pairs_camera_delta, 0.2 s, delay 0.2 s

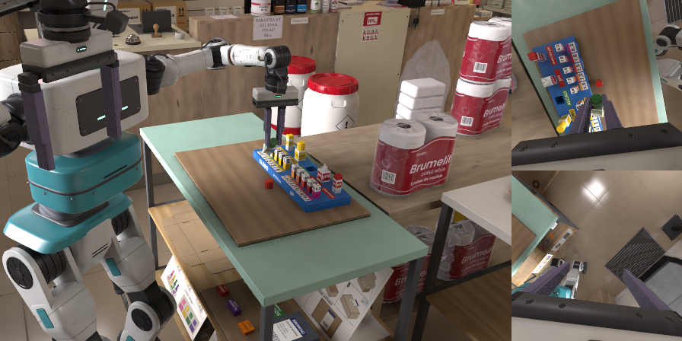R -269 -40 787, -3 89 45, -49 38 -78, 128. L 53 -90 1551, -3 89 46, -96 10 -26, 25. Base. Camera 788, 3 -89 -45

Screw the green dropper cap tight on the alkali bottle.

R: position x=+0 y=+0 z=+0 | L: position x=-4 y=-8 z=-18 rotation rx=+0.2 ry=-3.9 rz=-2.0 grip=-10 | base forward=+0 left=+0 turn_left=+0.0
